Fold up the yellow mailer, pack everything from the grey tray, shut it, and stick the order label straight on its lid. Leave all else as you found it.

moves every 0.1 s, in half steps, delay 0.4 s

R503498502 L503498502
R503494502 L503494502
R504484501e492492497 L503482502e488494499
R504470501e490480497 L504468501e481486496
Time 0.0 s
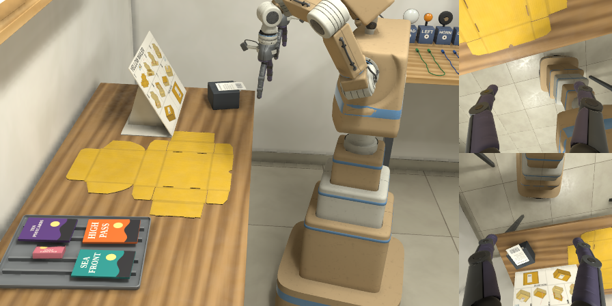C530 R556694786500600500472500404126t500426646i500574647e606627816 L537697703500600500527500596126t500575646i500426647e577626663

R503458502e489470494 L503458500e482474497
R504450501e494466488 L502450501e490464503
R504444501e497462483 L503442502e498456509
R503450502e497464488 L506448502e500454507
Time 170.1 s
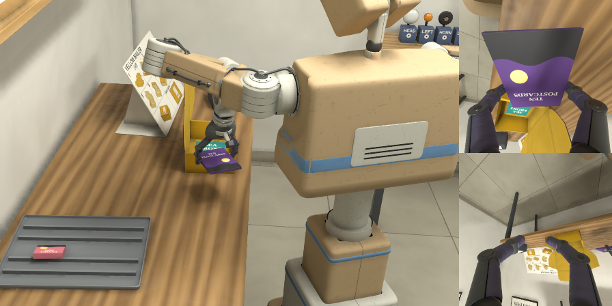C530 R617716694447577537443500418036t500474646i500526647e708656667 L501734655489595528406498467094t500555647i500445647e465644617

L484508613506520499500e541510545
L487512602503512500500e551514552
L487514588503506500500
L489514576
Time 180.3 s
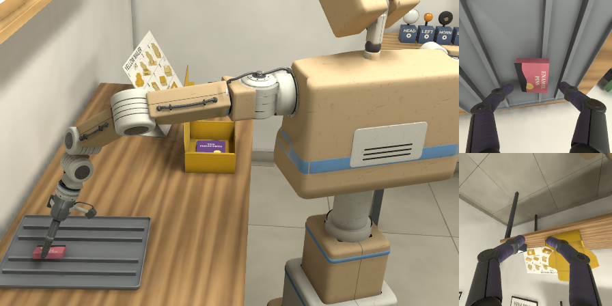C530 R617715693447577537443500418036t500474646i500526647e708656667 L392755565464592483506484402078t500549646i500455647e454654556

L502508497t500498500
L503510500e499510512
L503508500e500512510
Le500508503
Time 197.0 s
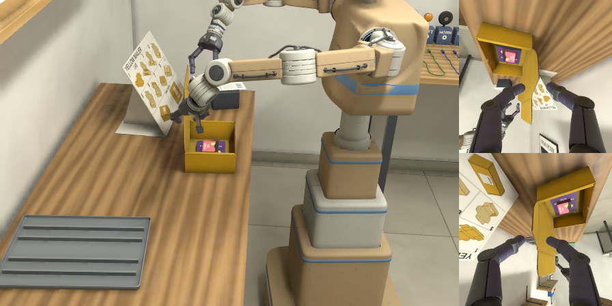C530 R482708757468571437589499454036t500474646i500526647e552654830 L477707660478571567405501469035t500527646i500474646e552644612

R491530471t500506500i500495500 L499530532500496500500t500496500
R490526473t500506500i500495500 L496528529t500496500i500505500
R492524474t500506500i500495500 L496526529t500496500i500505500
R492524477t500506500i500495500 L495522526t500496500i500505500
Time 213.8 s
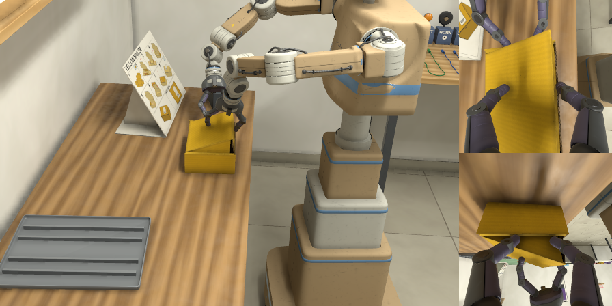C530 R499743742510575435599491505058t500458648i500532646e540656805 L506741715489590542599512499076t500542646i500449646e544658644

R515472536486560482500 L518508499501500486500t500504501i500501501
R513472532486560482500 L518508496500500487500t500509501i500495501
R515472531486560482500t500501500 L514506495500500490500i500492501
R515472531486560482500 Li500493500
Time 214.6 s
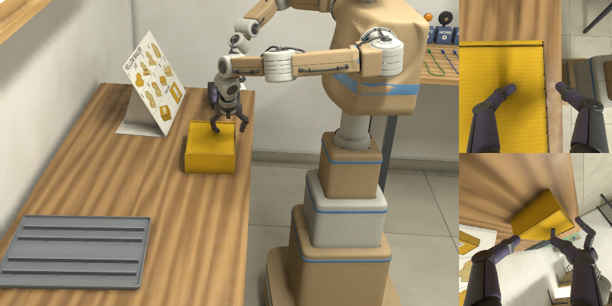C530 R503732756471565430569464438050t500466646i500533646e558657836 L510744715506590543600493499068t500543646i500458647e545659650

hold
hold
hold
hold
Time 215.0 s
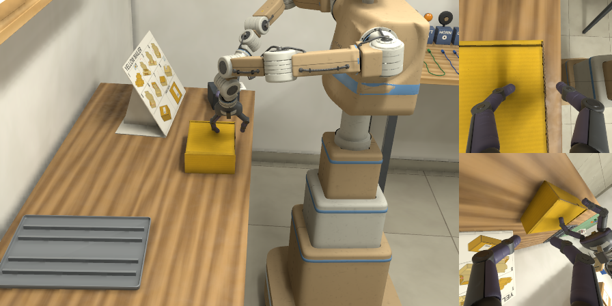C530 R504729759459564435549456425049t500467646i500533646e565658843 L510744715506590543600493499070t500544646i500457646e545659650

hold
R504498498 Li500496501
hold
R502498497
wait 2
R515500526490510493500t500505500i500496500 L503482500
R528504556479522485500 L504464498
R541506580471530479500t500501500i500499500e571502545 L506456499i500500499
R547508594467536473500t500507498i500489498 L504460498i500503499
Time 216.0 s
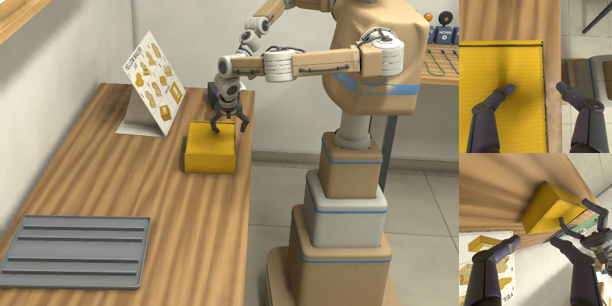C530 R504729759459564435549456425049t500467646i500533646e565658843 L510744715506590543600493499070t500544646i500457647e545659650

R550510604464538471500t500501500i500499500 L502474497
R551510602461538471500t500507499i500491499
R550510604461540471500t500498501i500503501
R548510603464540471500
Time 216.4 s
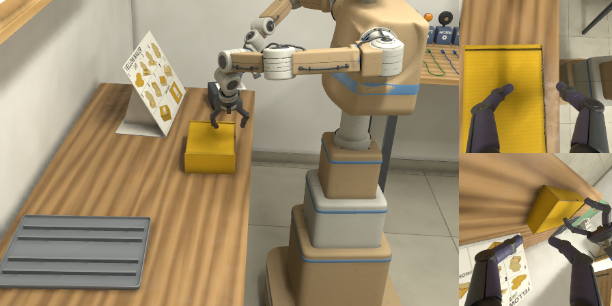C530 R509730770456560433534442426043t500470646i500530646e575659850 L510738715506590542600493500073t500544646i500454647e544656649

R550512601464538471500
R550510601463538473500
R551510600463538473500
R547510597466538472500
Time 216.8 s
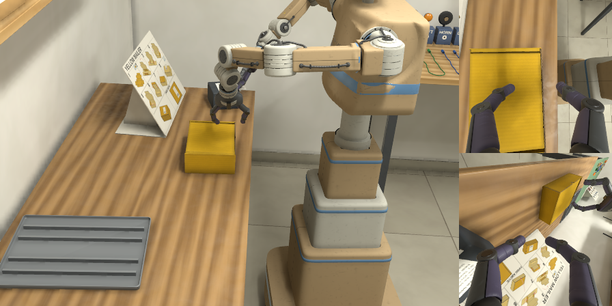C530 R521733796447551432493418444034t500474645i500525646e598656858 L510735715507590542600493499071t500544646i500457646e544654649

R541508580472532477500
R530504557477524483500
R516500529488512493500
R505498506496504499500
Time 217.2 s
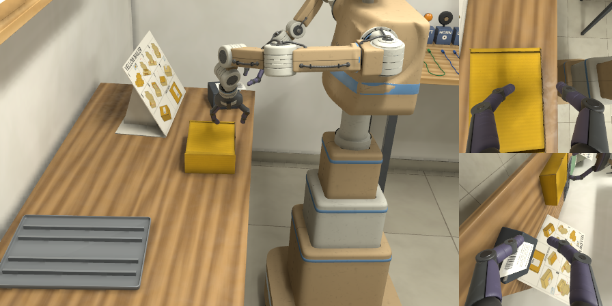C530 R530735816439546435466411470039t500472646i500528646e605654859 L510735715507590542600493499070t500544646i500457646e544654649

hold
hold
L504496498
hold
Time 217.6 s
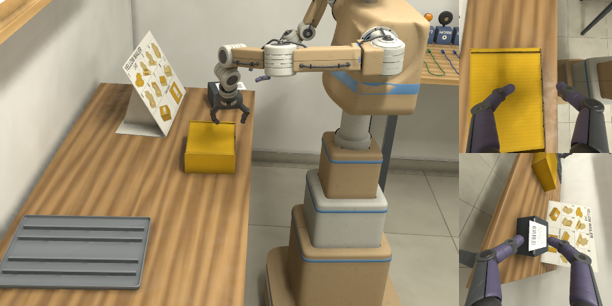C530 R536737829434543439451413492039t500472646i500528646e606654859 L510735715507590542600493499070t500544646i500457646e544654649

R496506499500500507500t500505500i500496500 L501496496499508504500t500488500i500512500
R487522500497496520500 L496494492498520513500
R484530495495494531500t500505500i500496500 L492492491496530519500t500488500i500512500
R485528487493494532500t500505500i500496500e467630458 L490490490495534524500t500488500i500512500
R487526483492494531500t500505500i500496500e498642442 L490488487494536525500t500488500i500512500
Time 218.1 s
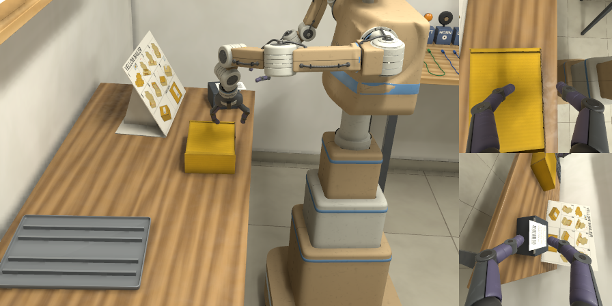C530 R536737829433543439451413493039t500472646i500528646e606654859 L510735715507590542600493499070t500544646i500457646e544654649

R489520482493496527500t500505500i500496500e517634433 L492490487495536524500t500489500i500512500
R483514480496498522500t500505500i500496500e520612430 L492490487495536524500t500494500i500505500
R480512487499502519500t500505500i500496500e513590432 L491490486497536525500i500505500
R478512489498504513500t500505500i500496500 L488490486495542526500t500495498i500507498
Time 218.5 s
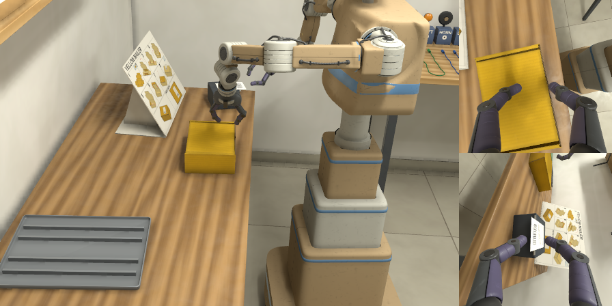C530 R532743828430526434470405494027t500479646i500523646e597681850 L508734713502592538597508476039t500527646i500472647e544650649

R476506485496502512500t500505500i500496500 L486490485495548531500t500499500i500502500e501474498
R482498487t500505500i500496500 L483488485495548534500
Rt500505500i500496500 L485488484494550535500t500502501
Rt500505500i500496500 L486488482493550532500
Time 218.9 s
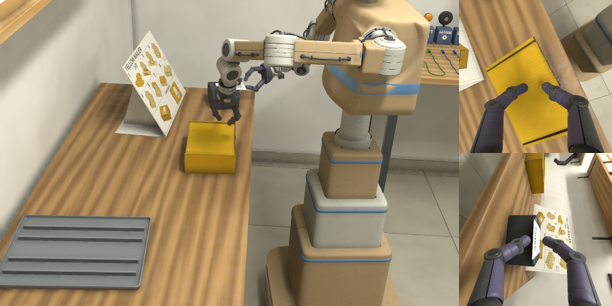C530 R528746826428514432485401496018t500484646i500519646e600698840 L505732711496593536586522454023t500519646i500480647e544647647

Rt500505500i500496500 L487488483493548532500
R501496498i500496500 L486488482495548534500
Ri500496500 L483488483495550534500
Rt500506497i500491496 L485488484493550532500
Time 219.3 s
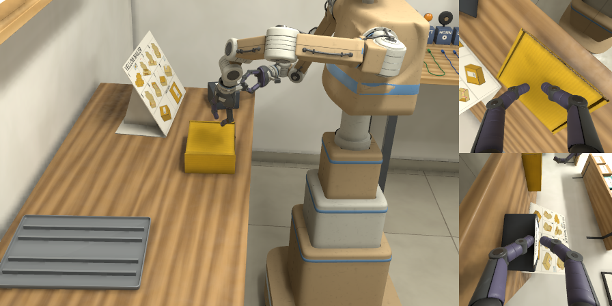C530 R524748824427509432490401498007t500490646i500514646e599702835 L501731708486592535556537426019t500518646i500482646e544641645

Rt500518490i500475486 L485488484492550534500
Rt500528482i500462473 L486490482494550535500e503502472
Rt500529479i500459469 L484490481495550534500e503514465
Rt500528480 L484488481495550534500e504514468
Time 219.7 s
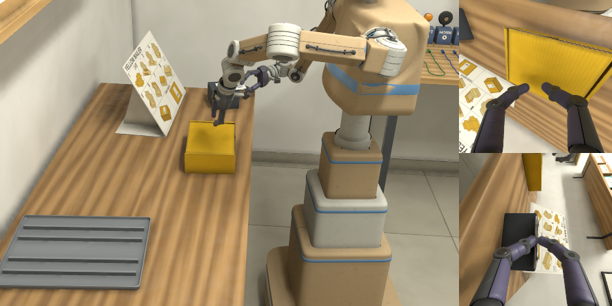C530 R524748824427509432490401498000t500495646i500510647e599702835 L497728705476589539509542410020t500518646i500482646e545638639

L485488484493550532500e504514471
Ri500460470 L485488484493550532500e503516475
L483490483495550534500e503520475
Rt500526481 L484490481495550534500e505514476
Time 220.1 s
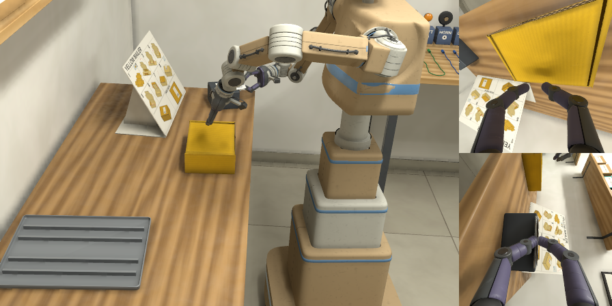C530 R524748824427509432490401498000t500498645i500509645e599702835 L493727702470585544471536411020t500518646i500482646e546638634

L485488484495548534500e504514481
L488490486494542528500e503518482
L491492488496530522500e502514491
L498494493499516512500
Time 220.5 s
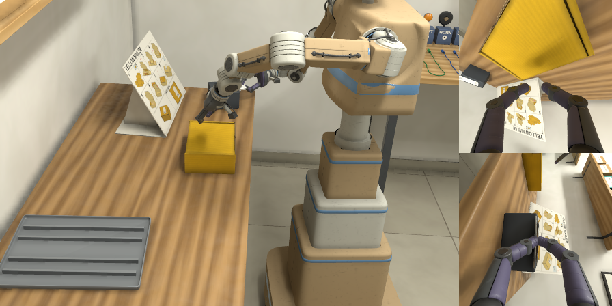C530 R524748824427509432490401498000t500498644i500508645e599702835 L489725699468579552433520429020t500518646i500482646e547641627

hold
L501496498
hold
R503492500
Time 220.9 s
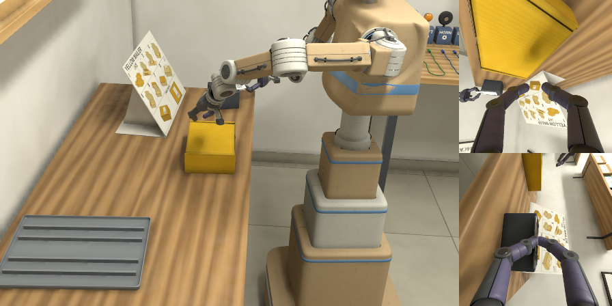C530 R524748824427509432490401498000t500498644i500508645e599702835 L485723696469574559412500453020t500518646i500482646e548643624

R504474501e501474526
R506452499e497440555
R506434499501500498500e489396582
R502426497501500496500e492372581
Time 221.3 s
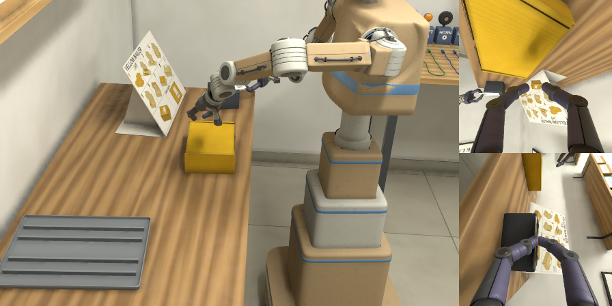C530 R524748824427509432490401498000t500498644i500508645e599702835 L485723696469574559411500454020t500518646i500482646e548643624

R497424473502502491500e503368570
R493434442502502491500
R490456413502502494500
R485480392502504497500
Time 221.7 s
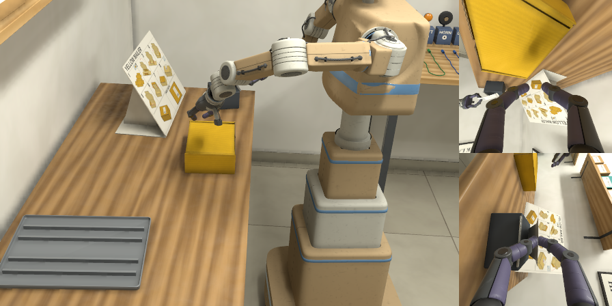C530 R524736824427511433488401497000t500498644i500508645e598682851 L485723696469574559411500454020t500518646i500482646e548643624

R482492380501504498500
R482494377500504497500
R482494377501506496500
R482494380502506497500
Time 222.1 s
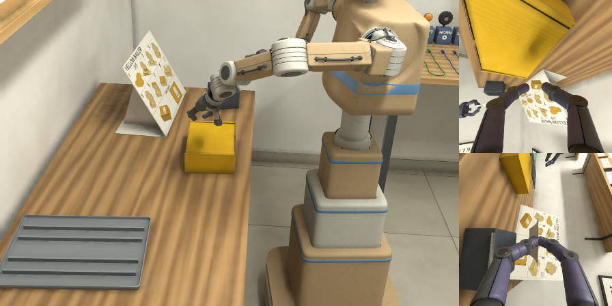C530 R521727811425514435484401497000t500498644i500508645e599667856 L485723696469574560411500454020t500518646i500482646e548643624

R481494381501506498500e454550468
R481494381500506497500e447556458
R482496380501506496500
R481496384502506497500
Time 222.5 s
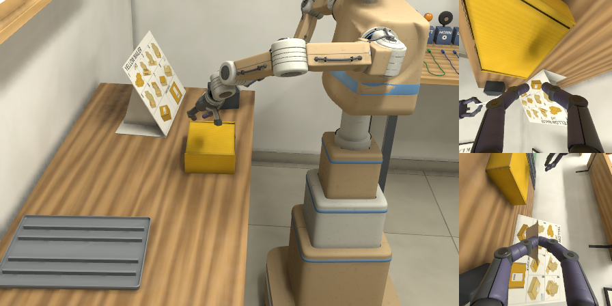C530 R516727782422516439481402498000t500498644i500508645e593674853 L485723696469574559411500454020t500518646i500482646e548643624

R482494380501506498500
R482494383500508497500e450566413
R482496383501508496500e450560403
R482496383502506497500e457554396
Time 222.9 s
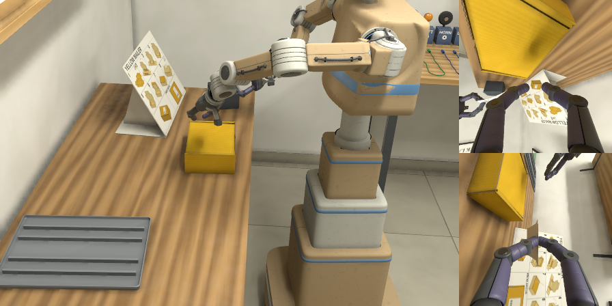C530 R511726757420518443479402498000t500498644i500508645e583687842 L485723696469574559411500454020t500518646i500482646e548643624

R483496385501506498500e466546391
R483496388500508497500e472536387
R489508414t500526482i500459469
R494522448
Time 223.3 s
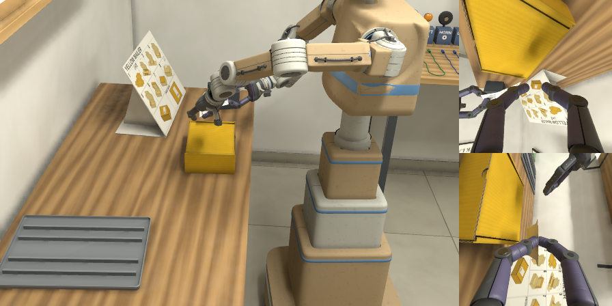C530 R506726731418520447478403499000t500498644i500508645e573701822 L485723696469574559411500454020t500518646i500482646e548643624

R500518480501502498500
hold
hold
R500498503
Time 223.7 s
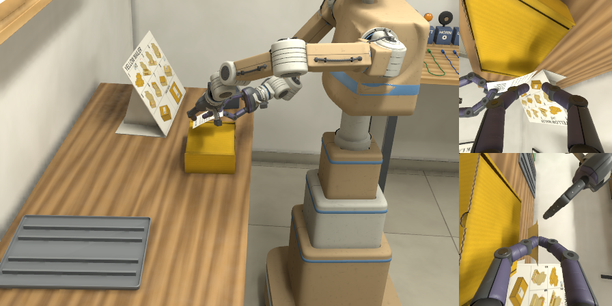C530 R503728714416520450476403500000t500498644i500508645e569706805 L485723696469574560411500454020t500518646i500482646e548643624

R502500501
R506510499500500497500
R510522500499500494500
R514526501500500490500
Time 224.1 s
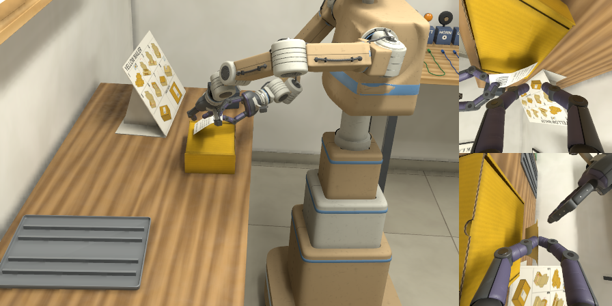C530 R503730712416521450476403500000t500498644i500508645e570707801 L485723696469574560411500454020t500518646i500482646e548643624

R517526500501500486500 L502498504
R514520501500500483500 L501504523500500510500
R512516501500500480500 L498512546499500519500
R509512502499500482500 L498526556499498522500
